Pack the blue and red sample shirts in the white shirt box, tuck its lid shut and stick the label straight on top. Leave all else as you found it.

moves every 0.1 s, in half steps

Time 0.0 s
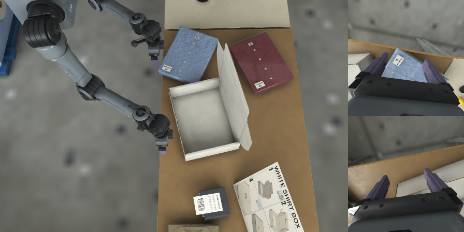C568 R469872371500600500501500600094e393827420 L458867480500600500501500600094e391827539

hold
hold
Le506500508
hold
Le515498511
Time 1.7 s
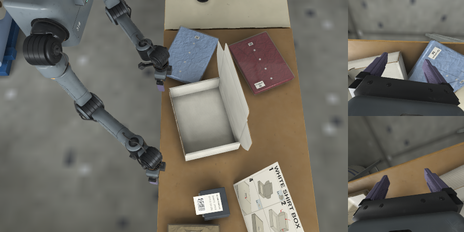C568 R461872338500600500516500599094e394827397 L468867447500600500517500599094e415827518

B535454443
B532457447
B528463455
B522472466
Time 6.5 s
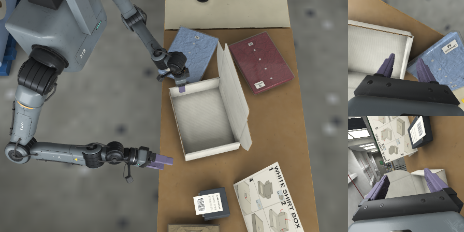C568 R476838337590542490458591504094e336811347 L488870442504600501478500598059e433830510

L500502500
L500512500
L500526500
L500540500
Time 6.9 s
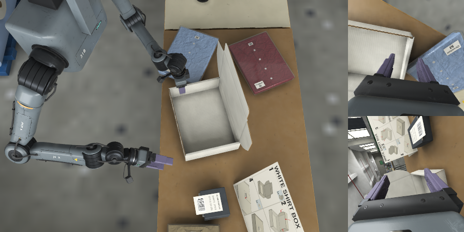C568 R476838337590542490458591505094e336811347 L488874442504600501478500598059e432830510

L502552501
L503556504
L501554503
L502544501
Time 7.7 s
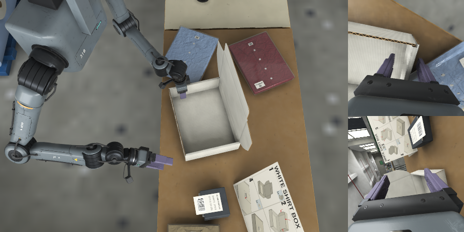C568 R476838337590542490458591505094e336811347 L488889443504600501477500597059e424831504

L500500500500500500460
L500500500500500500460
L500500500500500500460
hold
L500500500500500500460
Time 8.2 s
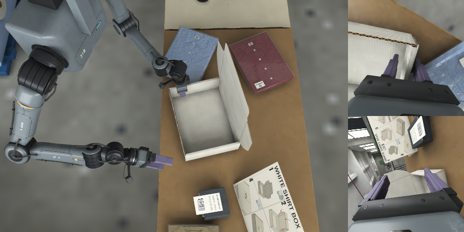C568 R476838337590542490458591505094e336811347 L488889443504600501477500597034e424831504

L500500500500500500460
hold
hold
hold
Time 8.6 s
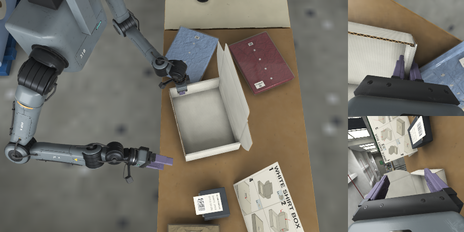C568 R476838337590542490458591505094e336811347 L488889443504600501477500597014e424831504

hold
hold
hold
L517500494500508500500
L535500487500518500500
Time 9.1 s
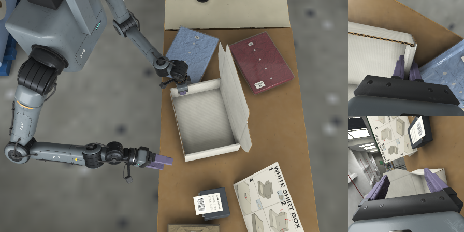C568 R476838337590542490458591505094e336811347 L491889442504600501482500598014e424831503

L556500479500526500500
L565500475501530498500
L570500473500532500500
L570500473500532500500
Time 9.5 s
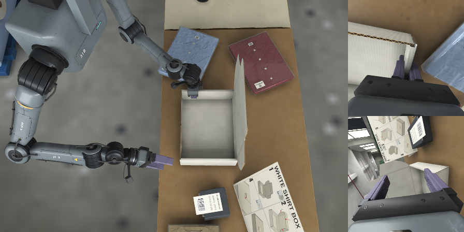C568 R476838337590542490458591505094e336811347 L503889437504600500502500600014e432830493

L571500471501532498500
L573500468501532498500
L576500467501532498500
L573500468500532500500
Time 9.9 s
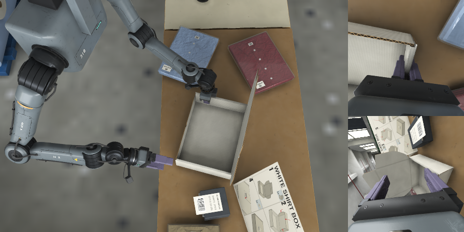C568 R476838337590542490458591505094e336811347 L520889430504600499527500596014e445824482

L561500473498526499500
L544500479499518497500
L525500489501510498500
L509500496
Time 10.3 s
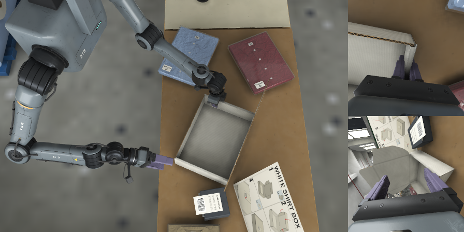C568 R476838337590542490458591505094e336811347 L530889425503600499542500591014e454818476

hold
hold
E508499
E532495
E565489
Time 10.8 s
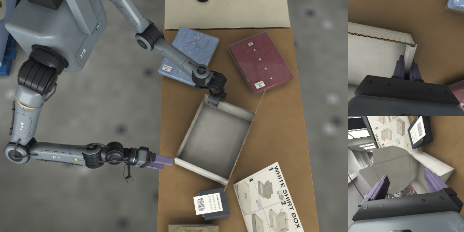C568 R476838337590542490458591505094e336811347 L530889425504600499542500591013e454818476

E596484
E613481
E612481
E593484
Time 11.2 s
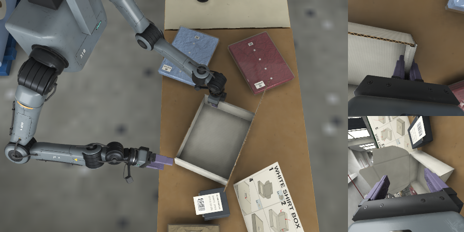C568 R476838337590542490458591505094e336811347 L530889425504600499542500591013e454818476

E560490
hold
hold
hold
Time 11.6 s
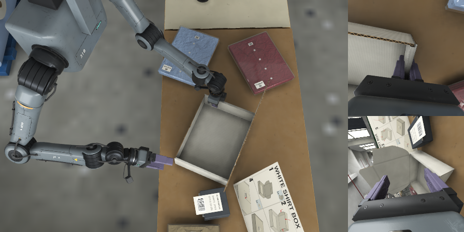C568 R476838337590542490458591505094e336811347 L530889425504600499542500591013e454818476

hold
hold
hold
L500500500499500498537
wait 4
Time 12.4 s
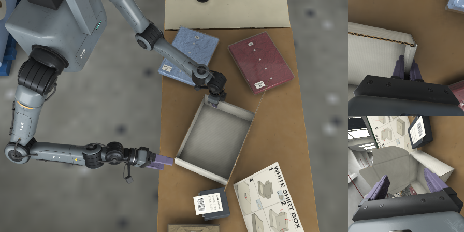C568 R476838337590542490458591505094e336811347 L530889425504600499541500591022e454818476

hold
hold
hold
L500498500
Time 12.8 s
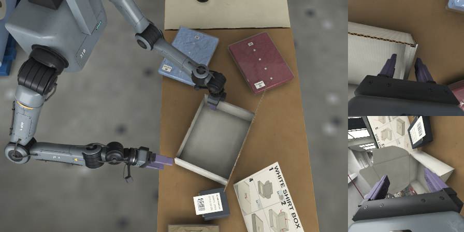C568 R476838337590542490458591505094e336811347 L530889425504600498542500591050e454819476

L498476501
L496452501500502500500
L496436506501504497500
L496430512502508495503
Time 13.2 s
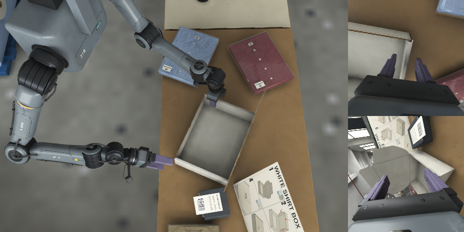C568 R476838337590542490458591505094e336811347 L529877426506600499544499590050e453820479

L494438519502512493500
L491452522503518492507
L492470529506522487500
L491484533507526485504
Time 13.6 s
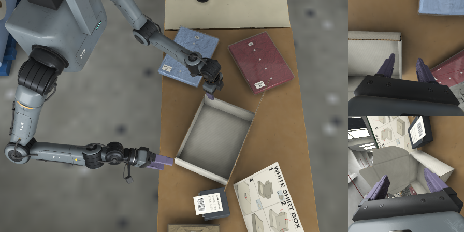C568 R476838337590542490458591505094e336811347 L528868432515599500556492582062e450823486

L488494537506530483500
L489498538506532481504
L489500538506532481500
L489500538506530481504
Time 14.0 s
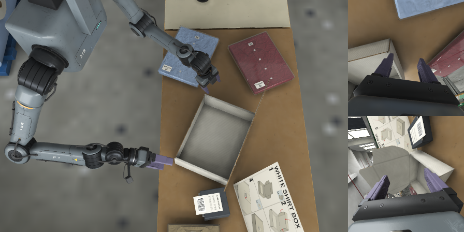C568 R476838337590542491458591505094e336811347 L525867440529596499572479566070e444827500

L490500536506530481500
L490500536506532481504
L488500537506532481500
L488500537506530481504
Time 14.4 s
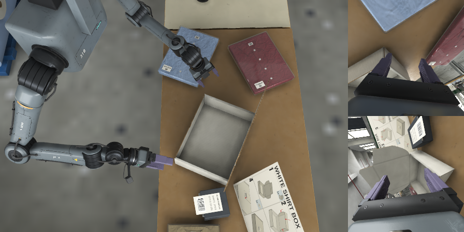C568 R476838337590542491458591505094e336811347 L523867447541591495581466549074e439828515

L488498537507530480500
L488498537507530480504
L487500539506530481500e485478578
L483500539506528481504
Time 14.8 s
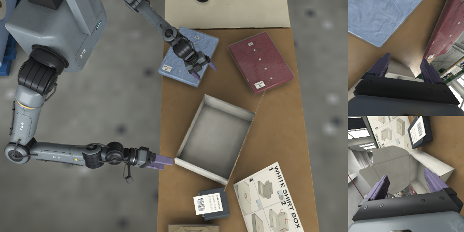C568 R476838337590542491458591505094e336811347 L520867457554583488583450525086e436824533

L478500538505526479500
L477500541505526479504
L474500544505524479500
L468502544504522477504
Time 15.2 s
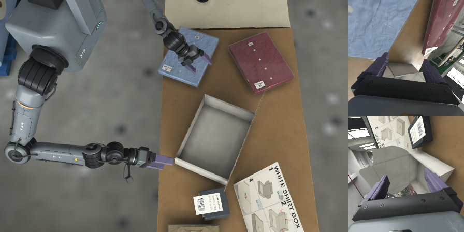C568 R476838337590542491458591505094e336811347 L514867466564574480577436507094e439812554

L465502548504520477500
L461502549502518478500
L459502550502516476500
L456502553503514473500
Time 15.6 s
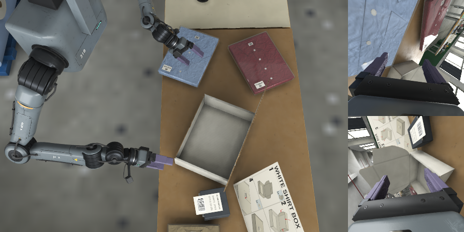C568 R476838337590542491458591505094e336811347 L506867475572564473566425497093e437800567

L452502554503512473500
L448504556500512472500
L445504557500510472500
L439504559500508472500
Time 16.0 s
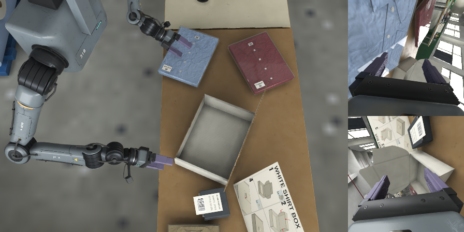C568 R476838337590542491458591505094e336811347 L493867490582546465546412491093e430793574

L437504560498506471500
L434506563496504472500
L430508565496502472500
L428508564496502472500e436512494
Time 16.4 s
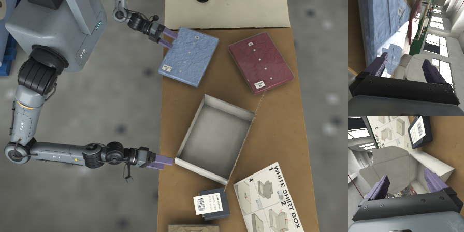C568 R476838337590542491458591505094e336811347 L478868504588527461525404491093e421792576

L435506555495502474500e426512490
L446504544495500481500e427510487
L471502526498498488500e452506491
L493502509
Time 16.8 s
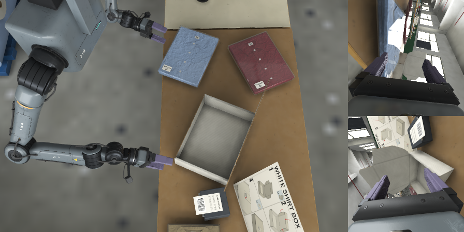C568 R476838337590542490458591505094e336811347 L469869512591515460513401494093e407793574

hold
L502500499
L500502500
L504518499
